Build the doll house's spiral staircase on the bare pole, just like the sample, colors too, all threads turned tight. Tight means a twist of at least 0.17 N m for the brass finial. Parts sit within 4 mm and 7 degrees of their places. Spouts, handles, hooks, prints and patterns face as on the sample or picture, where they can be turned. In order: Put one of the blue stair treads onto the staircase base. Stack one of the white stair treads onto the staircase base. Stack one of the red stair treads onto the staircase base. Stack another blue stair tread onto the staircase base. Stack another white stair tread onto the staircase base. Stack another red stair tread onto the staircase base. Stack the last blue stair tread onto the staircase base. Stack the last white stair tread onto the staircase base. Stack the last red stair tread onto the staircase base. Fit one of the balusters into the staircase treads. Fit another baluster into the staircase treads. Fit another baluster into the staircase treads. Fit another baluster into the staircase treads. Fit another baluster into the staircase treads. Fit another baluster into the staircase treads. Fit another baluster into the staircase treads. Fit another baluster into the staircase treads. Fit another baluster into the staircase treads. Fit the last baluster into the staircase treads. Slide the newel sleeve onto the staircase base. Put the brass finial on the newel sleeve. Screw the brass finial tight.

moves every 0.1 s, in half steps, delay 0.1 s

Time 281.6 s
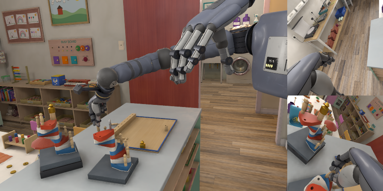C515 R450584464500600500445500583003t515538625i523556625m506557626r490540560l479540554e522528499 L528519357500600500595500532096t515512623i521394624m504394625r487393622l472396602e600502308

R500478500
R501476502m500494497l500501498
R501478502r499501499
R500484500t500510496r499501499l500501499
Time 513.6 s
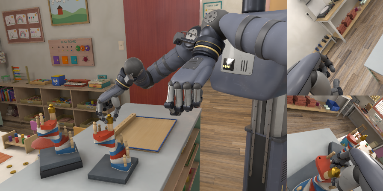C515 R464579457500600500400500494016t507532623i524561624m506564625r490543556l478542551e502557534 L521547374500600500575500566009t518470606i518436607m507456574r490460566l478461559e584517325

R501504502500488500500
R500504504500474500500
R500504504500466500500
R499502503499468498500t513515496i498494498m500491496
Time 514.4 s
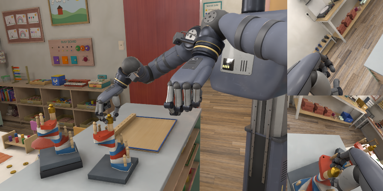C515 R464578457500600500405500468020t508529623i525563624m506565625r490543556l478542551e503552541 L521547374500600500575500566009t518470606i518436607m507456574r490460566l478461559e584517325

Rt499496500i500503500m500505500
Rt503493501i499508501m500507500r500500503l501498502
R500498500t505494501r500499504l501497503
Rt506496501r500498507l500499504
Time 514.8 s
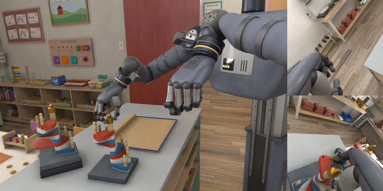C515 R464578457500600500405500468031t509524624i524569625m506571625r490542557l479541552e503552542 L521547374500600500575500566009t518470606i518436607m507456574r490460566l478461559e584517325

Rt504496500i500503500m500503500r500499504l500499503
R500500500500498500500t503495500i500504500m500504500r500500504
Rr500500502l500500502
R500498500r500500502
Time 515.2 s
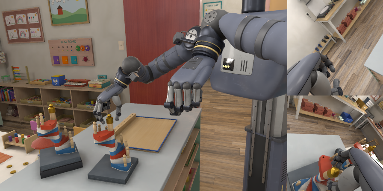C515 R464578457500600500405500467041t514519624i524574625m506575625r490541563l478539556e503552542 L521547374500600500575500566009t518470606i518436607m507456574r490460566l478461559e584517325

R500496500r500500502l501500502
R500494500i500501500l501500502
R500494500r500499501
R500486500r500499501l500500502
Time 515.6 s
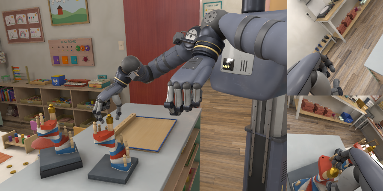C515 R464577457500600500405500467044t515517624i524576625m506576625r490541565l479539558e503552542 L521547374500600500575500566009t518470606i518436607m507456574r490460566l478461559e584517325

R500476500
R500454500
R503434503500498500500
R514424513500490500500
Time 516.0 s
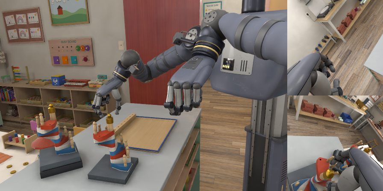C515 R464570457500600500405500467044t515517624i524576625m506576625r490540566l479539560e501550540 L521547374500600500575500566009t518470606i518436607m507456574r490460566l478461559e584517325

R528428525500484500500
R540446537500480500500
R545466544500476500500
R537484536499480498500
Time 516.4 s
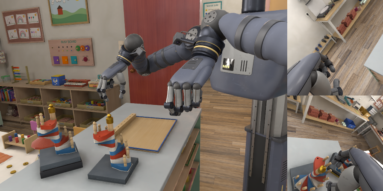C515 R470557463499600500410499456044t515517624i524576625m506576625r490540566l479539560e501542546 L521547374500600500575500566009t518470606i518436607m507456574r490460566l478461559e584517325

R525494522501486497500e525454544
hold
R502500499500498500500
hold
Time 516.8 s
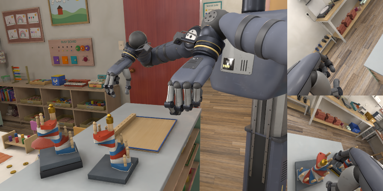C515 R475555467500600500415500448044t515517624i524576625m506576625r490540566l479539560e506533556 L521547374500600500575500566009t518470606i518436607m507456574r490460566l478461559e584517325

hold
R501500502
hold
hold
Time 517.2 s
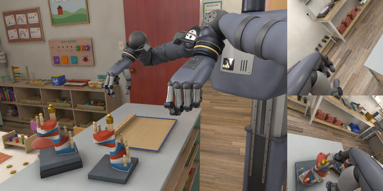C515 R475555467500600500415500448044t515517624i524576625m506576625r490540566l479539560e506533556 L521547374500600500575500566009t518470606i518436607m507456574r490460566l478461559e584517325

hold
hold
hold
hold
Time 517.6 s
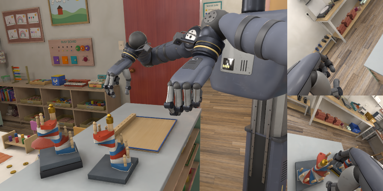C515 R475555467500600500414500448044t515517624i524576625m506576625r490540566l479539560e506533556 L521547374500600500575500566009t518470606i518436607m507456574r490460566l478461559e584517325

hold
hold
hold
hold
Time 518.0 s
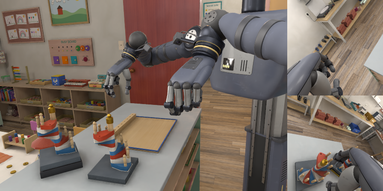C515 R475555467500600500414500448044t515517624i524576625m506576625r490540566l479539560e506533556 L521547374500600500575500566009t518470606i518436607m507456574r490460566l478461559e584517325

hold
hold
hold
hold
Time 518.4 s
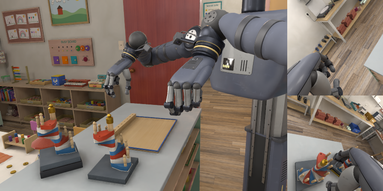C515 R475555467500600500414500448044t515517624i524576625m506576625r490540566l479539560e506533556 L521547374500600500575500566009t518470606i518436607m507456574r490460566l478461559e584517325

done
